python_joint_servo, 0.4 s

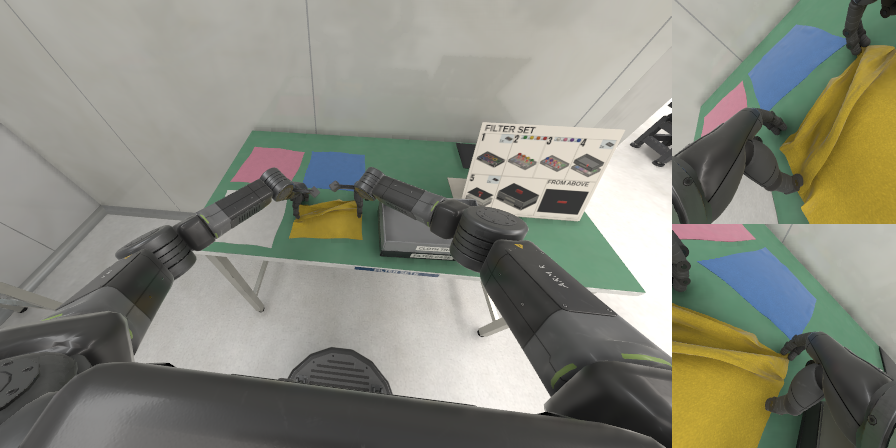R joints 68 5 -89 47 44 -49 55, 636 -16 17, -2 0 -100, 100 8 -2, 72, tips 15 3 124, 24 91 125, 6 89 124, -10 41 63, -22 39 58. L joints 52 30 -61 70 36 -54 36, 608 194 16, -2 0 -100, -100 9 2, 75, tips 16 -3 123, 23 -92 125, 6 -93 125, -10 -41 62, -22 -39 57. Torso joints 365. Base. Head 6 52. Camera 70 9 630, 61 6 -79, 10 -99 0
right.servo_j([1.185, 0.084, -1.555, 0.829, 0.763, -0.859, 0.954])
right.gripper.move(0.072)
right.move_thumb(0.015, 0.003, 0.124)
right.move_index(0.024, 0.091, 0.125)
right.move_middle(0.006, 0.089, 0.124)
right.move_ring(-0.010, 0.041, 0.063)
right.move_little(-0.022, 0.039, 0.058)
left.servo_j([0.901, 0.517, -1.069, 1.228, 0.636, -0.947, 0.626])
left.gripper.move(0.075)
left.move_thumb(0.016, -0.003, 0.123)
left.move_index(0.023, -0.092, 0.125)
left.move_middle(0.006, -0.093, 0.125)
left.move_ring(-0.010, -0.041, 0.062)
left.move_little(-0.022, -0.039, 0.057)
torso.move(0.365)
base.move(0.000, 0.000, 0.000)
head.move(0.105, 0.906)

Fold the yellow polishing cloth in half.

right.servo_j([1.186, 0.070, -1.550, 0.797, 0.773, -0.849, 0.934])
right.gripper.move(0.073)
right.move_thumb(0.015, 0.003, 0.125)
right.move_index(0.024, 0.090, 0.126)
right.move_middle(0.006, 0.092, 0.125)
right.move_ring(-0.010, 0.041, 0.065)
right.move_little(-0.021, 0.040, 0.059)
left.servo_j([0.910, 0.504, -1.069, 1.199, 0.642, -0.937, 0.613])
left.gripper.move(0.079)
left.move_thumb(0.015, 0.004, 0.122)
left.move_index(0.023, -0.090, 0.125)
left.move_middle(0.006, -0.090, 0.125)
left.move_ring(-0.010, -0.041, 0.065)
left.move_little(-0.022, -0.039, 0.059)
head.move(0.107, 0.905)
